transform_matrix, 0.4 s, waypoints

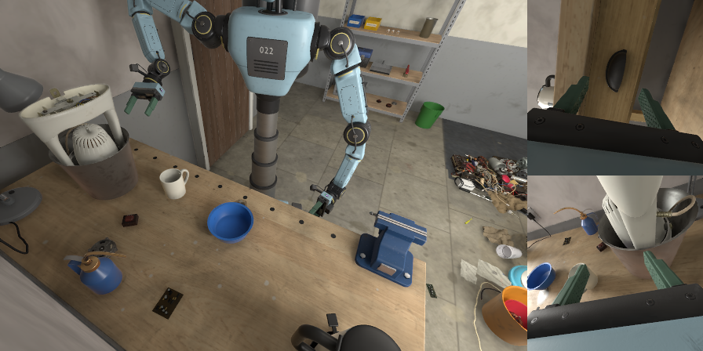R 265 -455 409, 91 -4 -42, -10 -99 -12, 84. L 339 267 58, 85 -52 -8, -7 4 -100, 76. Camera 969 153 882, -71 -11 -70, -20 98 5
right matrix: 0.413 -0.098 0.905 0.265 -0.153 -0.988 -0.037 -0.455 0.898 -0.123 -0.423 0.409; gripper: 0.084
left matrix: -0.522 -0.068 0.850 0.339 -0.853 0.037 -0.521 0.267 0.004 -0.997 -0.077 0.058; gripper: 0.076

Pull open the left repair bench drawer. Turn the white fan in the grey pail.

right matrix: 0.142 -0.236 0.961 0.269 -0.031 -0.972 -0.234 -0.492 0.989 0.004 -0.145 0.405
left matrix: -0.522 -0.067 0.850 0.339 -0.853 0.036 -0.521 0.266 0.004 -0.997 -0.076 0.058
